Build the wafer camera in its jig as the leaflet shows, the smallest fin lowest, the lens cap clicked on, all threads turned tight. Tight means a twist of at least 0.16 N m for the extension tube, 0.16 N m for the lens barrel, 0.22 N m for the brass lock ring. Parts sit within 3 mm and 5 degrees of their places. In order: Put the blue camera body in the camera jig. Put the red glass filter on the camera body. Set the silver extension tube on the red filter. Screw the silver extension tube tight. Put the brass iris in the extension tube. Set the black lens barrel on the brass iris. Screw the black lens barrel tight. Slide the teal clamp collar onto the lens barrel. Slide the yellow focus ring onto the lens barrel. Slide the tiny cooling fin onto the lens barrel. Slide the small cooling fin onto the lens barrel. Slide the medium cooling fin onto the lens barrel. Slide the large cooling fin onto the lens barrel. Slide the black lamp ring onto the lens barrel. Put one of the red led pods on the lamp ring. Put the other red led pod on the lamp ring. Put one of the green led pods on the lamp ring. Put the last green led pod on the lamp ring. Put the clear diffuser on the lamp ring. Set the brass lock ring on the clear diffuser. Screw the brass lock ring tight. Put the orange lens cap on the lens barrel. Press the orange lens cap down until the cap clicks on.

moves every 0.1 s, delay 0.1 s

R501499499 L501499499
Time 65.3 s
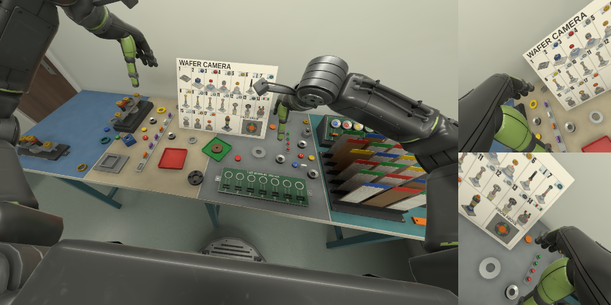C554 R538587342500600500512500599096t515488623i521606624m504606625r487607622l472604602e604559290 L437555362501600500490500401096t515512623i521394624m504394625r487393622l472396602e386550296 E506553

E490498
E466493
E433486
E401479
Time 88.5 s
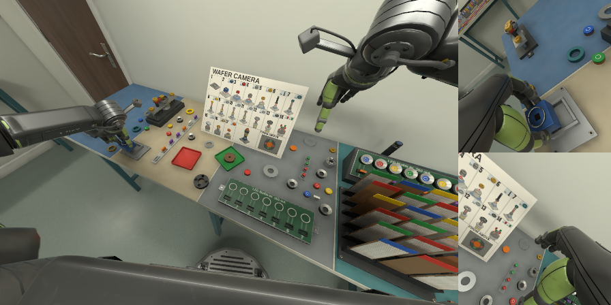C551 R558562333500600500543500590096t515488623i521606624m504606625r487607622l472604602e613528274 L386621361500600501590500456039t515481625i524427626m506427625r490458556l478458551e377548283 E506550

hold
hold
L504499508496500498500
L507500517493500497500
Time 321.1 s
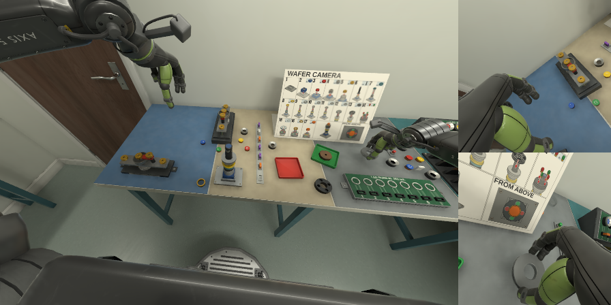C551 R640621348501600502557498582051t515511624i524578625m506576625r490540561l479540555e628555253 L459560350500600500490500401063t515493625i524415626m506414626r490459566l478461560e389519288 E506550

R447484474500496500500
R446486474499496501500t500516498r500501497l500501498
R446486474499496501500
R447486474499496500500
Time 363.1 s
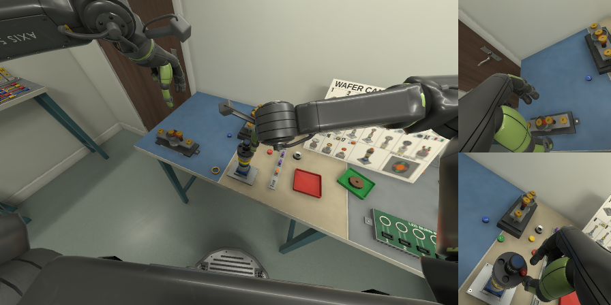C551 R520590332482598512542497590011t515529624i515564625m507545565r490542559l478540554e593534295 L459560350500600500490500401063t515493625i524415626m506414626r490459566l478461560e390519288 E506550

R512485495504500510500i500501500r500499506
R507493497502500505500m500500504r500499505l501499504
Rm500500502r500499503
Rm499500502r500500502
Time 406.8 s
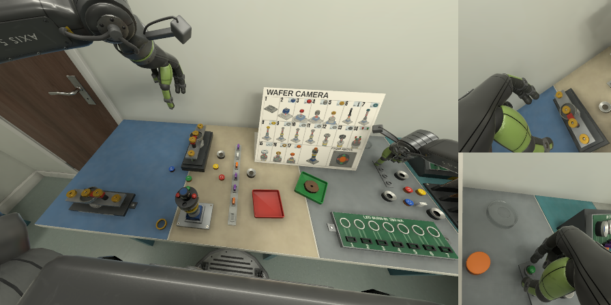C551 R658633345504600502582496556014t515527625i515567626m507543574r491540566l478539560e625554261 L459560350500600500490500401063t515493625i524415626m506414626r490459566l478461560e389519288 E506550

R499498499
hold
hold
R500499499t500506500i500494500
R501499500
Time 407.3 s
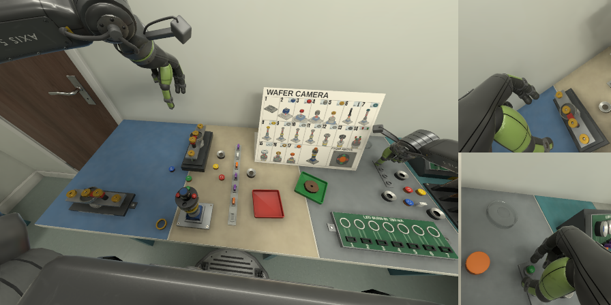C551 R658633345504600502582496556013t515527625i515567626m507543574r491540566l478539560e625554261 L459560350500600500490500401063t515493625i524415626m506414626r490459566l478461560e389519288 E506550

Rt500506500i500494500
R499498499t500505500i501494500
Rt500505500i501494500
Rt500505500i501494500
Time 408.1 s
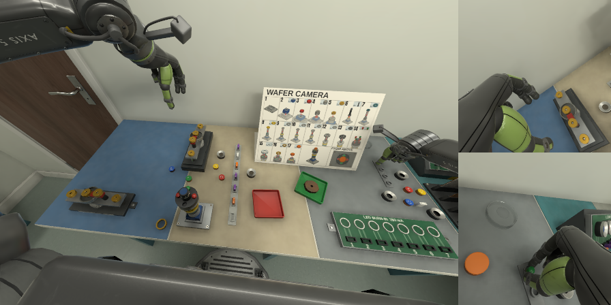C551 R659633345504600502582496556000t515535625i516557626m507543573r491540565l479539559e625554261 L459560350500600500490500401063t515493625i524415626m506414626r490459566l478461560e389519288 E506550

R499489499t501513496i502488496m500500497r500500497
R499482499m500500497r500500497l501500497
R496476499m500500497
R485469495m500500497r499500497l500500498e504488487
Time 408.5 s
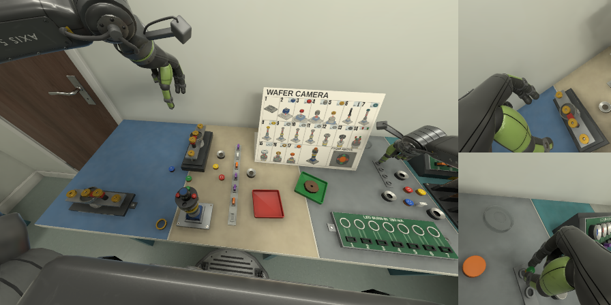C551 R659628345504600502582496556000t515535624i516557626m507543569r491540561l480539555e625553259 L459560350500600500490500401063t515493625i524415626m506414626r490459566l478461560e389519288 E506550

R471465490m500500497l500500498e505485482
R458469485m500500497r500501497l500500498
R449477482
R445480482m500500497r500501498l500501499
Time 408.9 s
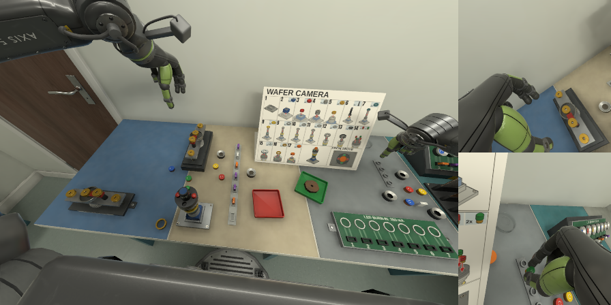C551 R645615341504600503583495556000t515535624i516557626m507544566r490540558l479539553e628548252 L459560350500600500490500401063t515493625i524415626m506414626r490459566l478461560e389519288 E506550

R444482482
R445483482
R445483481m500501499r499501499l500501499
R444482481e496490510
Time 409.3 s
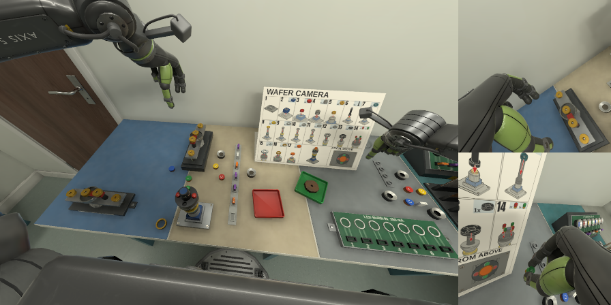C551 R622607334504600503583495556000t515535624i516557626m507544563r490541557l479540552e629547248 L459560350500600500490500401063t515493625i524415626m506414626r490459566l478461560e389519288 E506550

R444482481e495487514
R444483481t502512496r500502499l500501499e492486520
R444483481
R445483481
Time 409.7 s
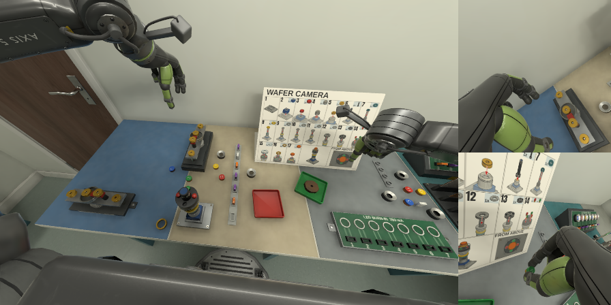C551 R595599325504600503583495556000t515536624i516557626m507545563r490543556l478542551e626541256 L459560350500600500490500401063t515493625i524415626m506414626r490459566l478461560e389519288 E506550

R444483481
R444483481499500500500
R444483482e470469538
R444483482e460458536
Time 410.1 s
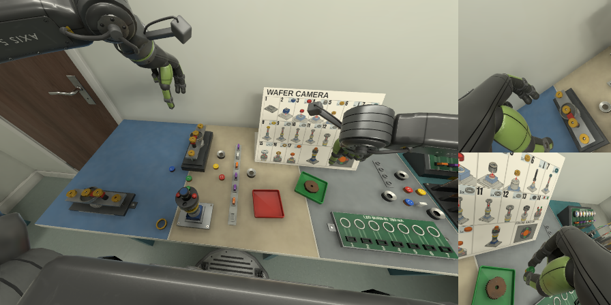C551 R571592318504600503582495556000t515536624i516557626m507545563r490543555l478542551e616531271 L459560350500600500490500401063t515493625i524415626m506414626r490459566l478461560e389519288 E506550

R445483481499498500500e454453530
R444482481498489499500e453453521
R445483481497479498500e459463514
R445483481496470498500e465475510
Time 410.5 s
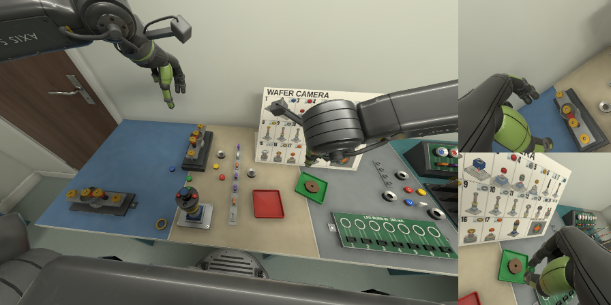C551 R551585311505600503576494565000t515536624i516557626m507545563r490543555l478542551e602516279 L459560350500600500490500401063t515493625i524415626m506414626r490459566l478461560e390519288 E506550

R445483481495465497500e469482509
R444483481496464497500e469484508
R444484481497463497500e469486507
R444484480498463496500
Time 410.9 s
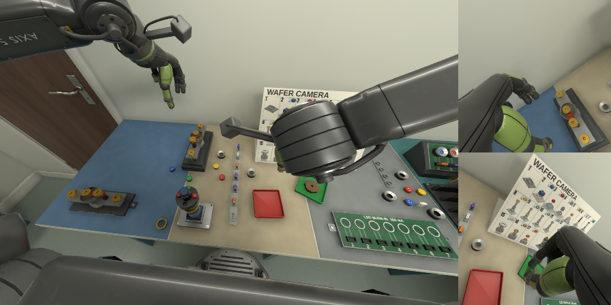C551 R524577303511599502528495596000t515536624i516557626m507545563r490543555l478542551e584505284 L459560350500600500490500401063t515493625i524415626m506414626r490459566l478461560e390519288 E506550

R444483480499463496500
R444483480499463496500
R444483480500463496500
R444483480500463496500e472497505
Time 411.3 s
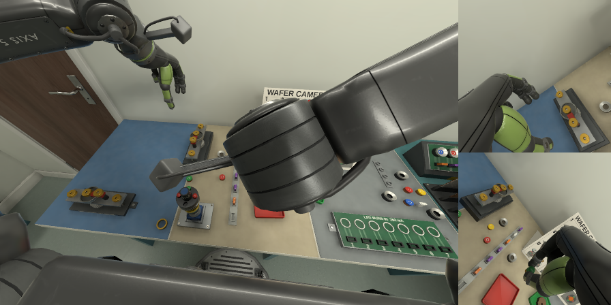C551 R504571296516598508480495598000t515536624i516557626m507545563r490543555l478542551e574502286 L459560350500600500490500401063t515493625i524415626m506414626r490459566l478461560e390519288 E506550

R445483480501463497500e473499505
R446484480502463497500e473502507
R447490480502463498500e472507510
R455511482502463498500
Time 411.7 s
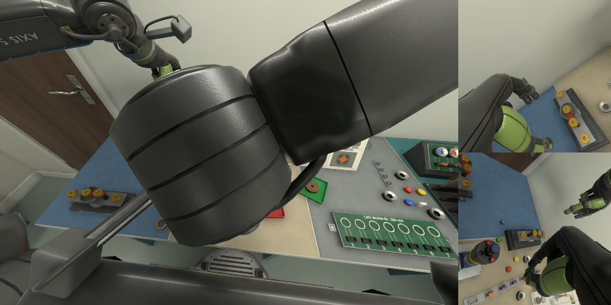C551 R477564288514597521428496569000t515536624i516557626m507545563r490543555l478542551e558501289 L459560350500600500490500401063t515493625i524415626m506414626r490459566l478461560e390519288 E506550

R467533486503463499500
R483549492504463499500
R496554495504465500500e507548529
R501547496502473501500e509546524
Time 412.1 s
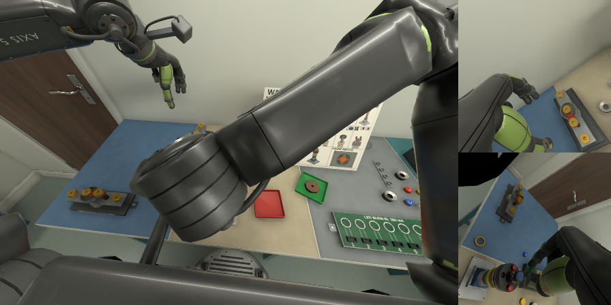C551 R468582285504595532403496522000t515536624i516557626m507545563r490543555l478542551e556516300 L460560351500600500490500401063t515493625i524415626m506414626r490459566l478461560e391519288 E506550

R502535496501483501500
R501519497
R500506498500498500500
R500500498
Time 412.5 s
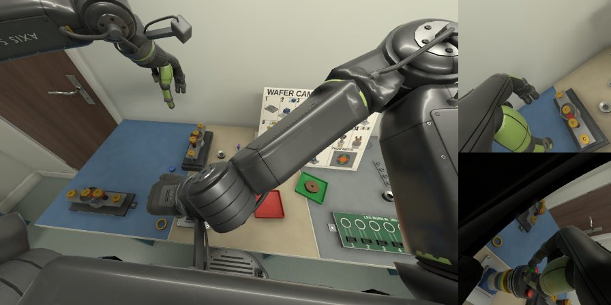C551 R468592285499594533400496507000t515536624i516557626m507545563r490543555l478542551e556525303 L459560350500600500490500401063t515493625i524415626m506414626r490459566l478461560e390519288 E506550

hold
hold
hold
R502499499
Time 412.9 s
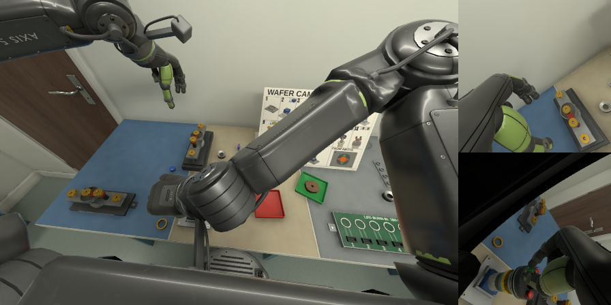C551 R468592285499595533400496507000t515536624i516557626m507545563r490543555l478542551e557525304 L459560350500600500490500401063t515493625i524415626m506414626r490459566l478461560e390519288 E506550

R503500499
hold
hold
R501502502501500501500
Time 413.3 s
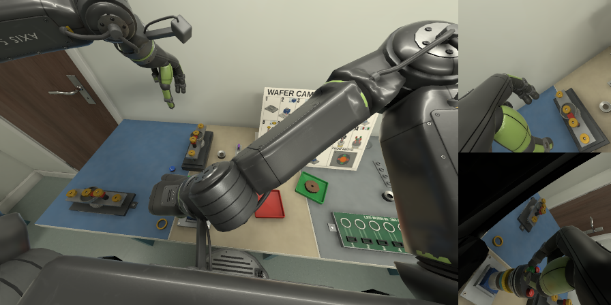C551 R469592285499595533400496507000t515536624i516557626m507545563r490543555l478542551e557525304 L459560350500600500490500401063t515493625i524415626m506414626r490459566l478461560e390519288 E506550

R502504505
R502504505501500501500
R501503503
R501502501
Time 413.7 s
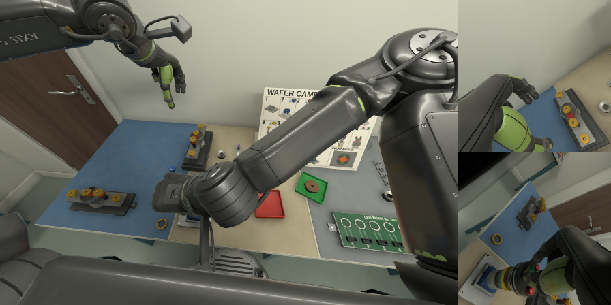C551 R469594287497594534400495507000t515536624i516557626m507545563r490543555l478542551e558527304 L459560350500600500490500401063t515493625i524415626m506414626r490459566l478461560e390519288 E506550

R501501499
R501501498499500500500
R501501497498500500500
R501500500493500501500
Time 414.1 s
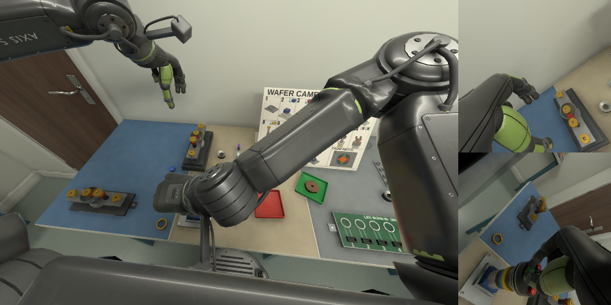C551 R469595287497595532400495507000t515536624i516557626m507545563r490543555l478542551e559528305 L459560350500600500490500401063t515493625i524415626m506414626r490459566l478461560e390519288 E506550

R501499502488500501500
R501500503486500501500
R501500503487500501500
R501500501492500501500
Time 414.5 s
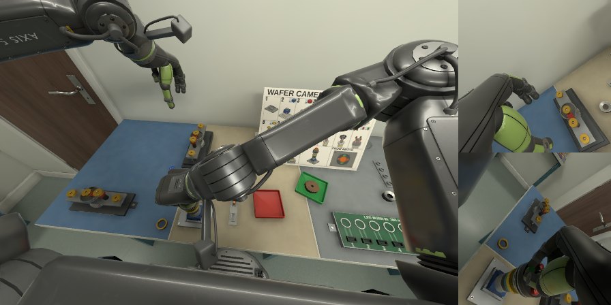C551 R469596288496599514400495508000t515536624i516557626m507545563r490543555l478542551e564531305 L459560350500600500490500401063t515493625i524415626m506414626r490459566l478461560e390519288 E506550

R501500500
hold
hold
hold
R501500499t501506499i501494498
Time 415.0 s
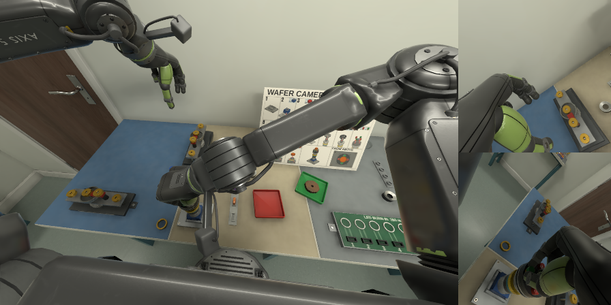C551 R469596288496599512400495508000t515536624i516557626m507545563r490543555l478542551e565531305 L459560350500600500490500401063t515493625i524415626m506414626r490459566l478461560e390519288 E506550

Rt500499500i500499500
Rt500498500i500502500
Rt500496500i500504500
Rt500493500i499508499m500500502r500499502l500499501
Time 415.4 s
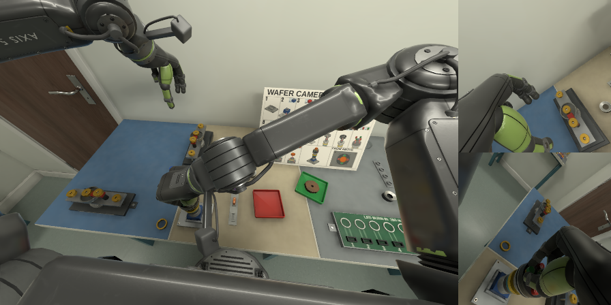C551 R469596288496599512400495508003t515534624i516560626m507545563r490543555l478542551e565531305 L459560350500600500490500401063t515493625i524415626m506414626r490459566l478461560e390519288 E506550

Rt500492500m500497504r500496504l501498505
Rt500491500i499504499m500499507r500499505l500499504
Ri499500500m500500504r500499503l501498504
Rt500496500i500499500m500500503r500501505l501499504
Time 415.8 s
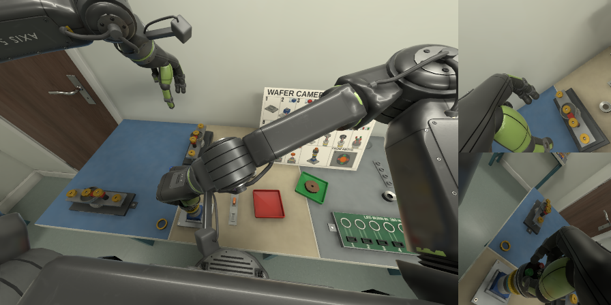C551 R469596288496599512400495508014t515526624i515566625m507543569r490541560l478540555e565531305 L459560350500600500490500401063t515493625i524415626m506414626r490459566l478461560e390519288 E506550

Rm499500502l501499504
R501497499
R501494498t500500501m500500502r500500502
R501490496503500500500t500504500m500500502l500500501
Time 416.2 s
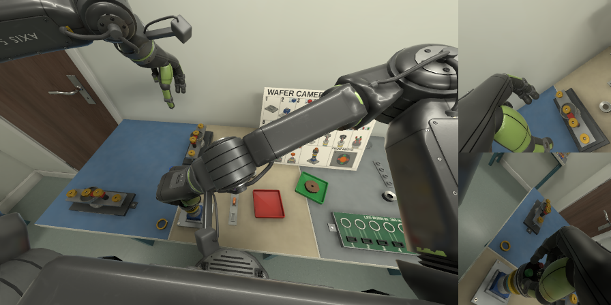C551 R469596288496599512400495508015t515524624i515566625m506543570r490541564l479539559e565531305 L459560350500600500490500401063t515493625i524415626m506414626r490459566l478461560e390519288 E506550

R502486492508500500500m500500502r500499501
R505483487511500499500m500500502r500499501
R510482484513500499500t500502500
R510486487511500499500m500501502
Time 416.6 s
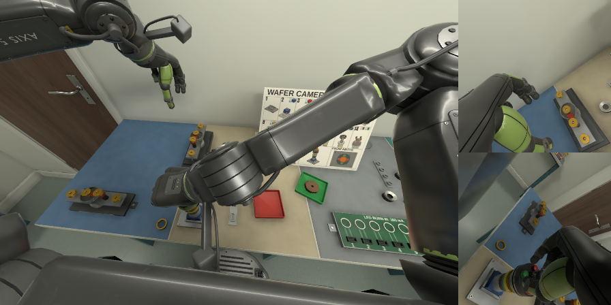C551 R471588284497596526400495507011t515528624i515565625m507542573r490540566l478539560e563523302 L459560350500600500490500401063t515493625i524415626m506414626r490459566l478461560e390519288 E506550

R506493493
hold
hold
hold
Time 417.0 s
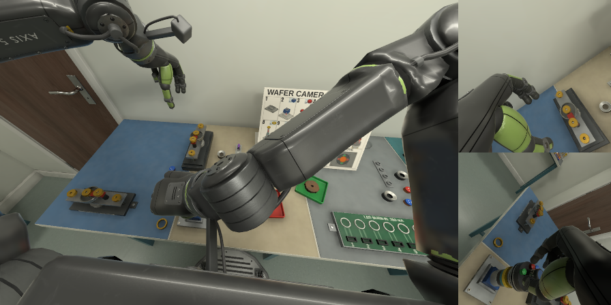C551 R472587283497595531400495507011t515529624i515565625m506543574r490540566l478539560e562521301 L459560351500600500490500401063t515493625i524415626m506414626r490459566l478461560e390519288 E506550

hold
hold
R500499497
hold
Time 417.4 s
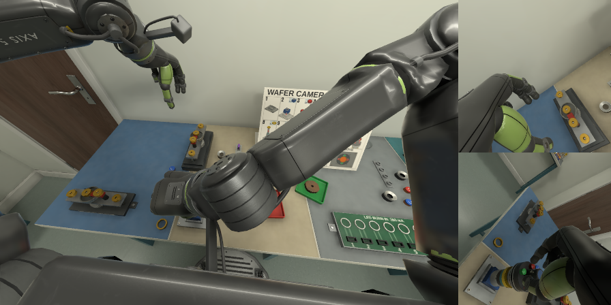C551 R472587282497595530400495507011t515529624i515565625m506543574r490540566l478539560e562521301 L459560350500600500490500401063t515493625i524415626m506414626r490459566l478461560e390519288 E506550

hold
hold
B499498501
B496492505
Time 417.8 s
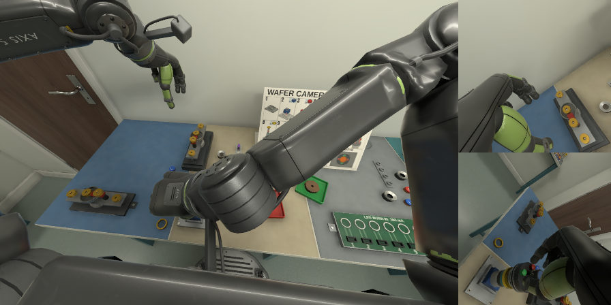C551 R472587282497595530400495507011t515529624i515565625m506543574r490540566l478539560e562521301 L459560350500600500490500401063t515493625i524415626m506414626r490459566l478461560e390519288 E506550

R502499498 B491482511
B486472517
B482464522
B479457526
